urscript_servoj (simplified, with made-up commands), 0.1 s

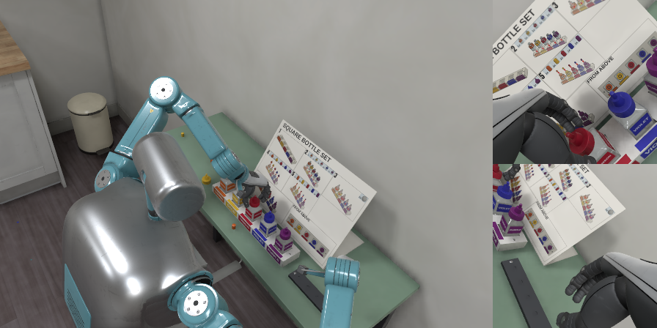R joints 125 88 -86 125 96 -76 17, 439 -341 153, -1 0 -100, 92 39 -1, 25, tips 15 27 124, 24 67 125, 6 66 125. L joints 145 21 -116 123 79 -65 100, 477 52 105, 0 0 -100, -100 5 0, 44, tips 15 -17 125, 24 -76 125, 7 -76 125. Torso joints 199. Base. Camera -148 -657 1092, 47 58 -66, 81 -59 6
right: servoj([2.1871, 1.5387, -1.4953, 2.1897, 1.6738, -1.3216, 0.2964])
right: rq_move(189)
right: set_thumb([0.015, 0.027, 0.124])
right: set_index([0.024, 0.067, 0.125])
right: set_middle([0.006, 0.066, 0.125])
left: servoj([2.5231, 0.3730, -2.0329, 2.1419, 1.3845, -1.1370, 1.7526])
left: rq_move(139)
left: set_thumb([0.015, -0.017, 0.125])
left: set_index([0.024, -0.076, 0.125])
left: set_middle([0.007, -0.076, 0.125])
set_torso([0.199])
set_base([0.000, 0.000, 0.0000])

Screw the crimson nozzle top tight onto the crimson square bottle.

right: servoj([2.1877, 1.5391, -1.4945, 2.1895, 1.6750, -1.3217, 0.2961])
right: rq_move(188)
right: set_thumb([0.015, 0.027, 0.125])
right: set_middle([0.006, 0.067, 0.125])
left: servoj([2.5182, 0.1989, -2.0073, 2.0142, 1.5553, -1.3965, 2.1396])
left: set_middle([0.007, -0.077, 0.125])
